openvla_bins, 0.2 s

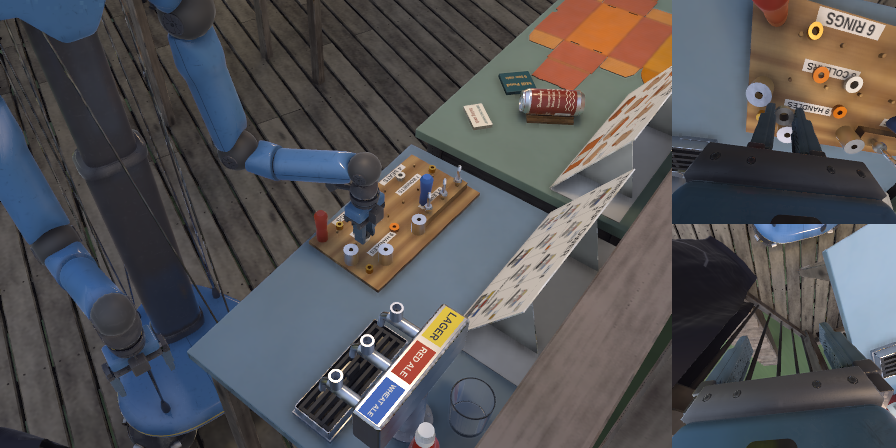R -383 304 1330, 3 65 76, 84 -43 33, 94. L 71 24 1631, 3 65 76, 66 -59 47, 26. Base. Camera 1341, -4 -65 -76

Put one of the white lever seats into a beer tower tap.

128 128 128 128 128 128 255 123 141 95 128 128 128 63 128 128 128
